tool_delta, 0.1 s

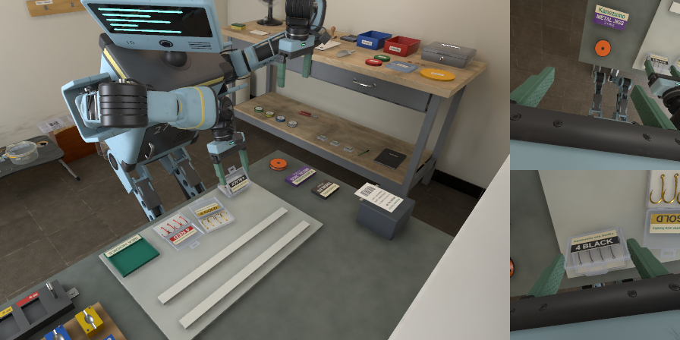R -49 620 859, 23 95 -21, -68 1 -73, 87. L 128 370 1026, 0 100 0, -69 0 -72, 110. Base. Camera 687, 1 57 82, 100 -2 0

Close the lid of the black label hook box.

R496500504501503500495 L500500500
